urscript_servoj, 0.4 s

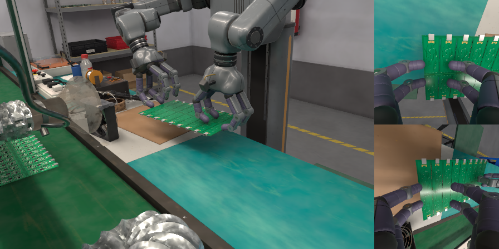R joints 74 42 -83 114 90 -63 -25, 566 62 105, -3 51 -86, -5 86 51, 61, tips 22 -40 167, 22 40 168, -22 40 168, -22 -42 168. L joints -39 134 9 102 -49 48 -73, 564 302 76, 0 -11 -99, 5 -99 11, 46, tips 22 33 156, 22 -33 156, -22 -32 156, -22 32 156. Torso joints 557. Camera 1198 853 429, -63 -68 -38, -72 69 -5
servoj([1.2950, 0.7254, -1.4464, 1.9883, 1.5693, -1.1039, -0.4315]) # right
rq_move(153) # right
set_thumb([0.022, -0.040, 0.167]) # right
set_index([0.022, 0.040, 0.168]) # right
set_middle([-0.022, 0.040, 0.168]) # right
set_ring([-0.022, -0.042, 0.168]) # right
servoj([-0.6867, 2.3372, 0.1597, 1.7779, -0.8598, 0.8451, -1.2776]) # left
rq_move(177) # left
set_thumb([0.022, 0.033, 0.156]) # left
set_index([0.022, -0.033, 0.156]) # left
set_middle([-0.022, -0.032, 0.156]) # left
set_ring([-0.022, 0.032, 0.156]) # left
set_torso([0.557])

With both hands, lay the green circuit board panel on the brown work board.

servoj([1.2805, 0.9420, -1.4310, 2.1341, 1.6134, -1.1194, -0.4935]) # right
set_thumb([0.022, -0.040, 0.168]) # right
set_index([0.022, 0.041, 0.168]) # right
set_middle([-0.022, 0.041, 0.168]) # right
set_ring([-0.022, -0.027, 0.165]) # right
servoj([-0.7811, 2.3677, 0.3555, 1.8556, -0.9761, 0.8537, -1.0472]) # left
rq_move(203) # left
set_thumb([0.022, 0.032, 0.157]) # left
set_index([0.022, -0.026, 0.154]) # left
set_middle([-0.022, -0.026, 0.155]) # left
